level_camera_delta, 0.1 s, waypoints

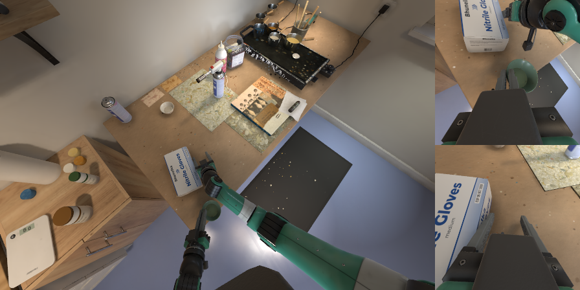R -89 729 218, -32 66 68, 90 0 43, 59. L -61 676 -45, 9 67 73, 90 -37 23, 5. Base. Camera 755, 0 93 36, 100 0 0

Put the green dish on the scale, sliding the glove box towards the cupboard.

R494500498500499500501 L500500500500500500495 B500500500
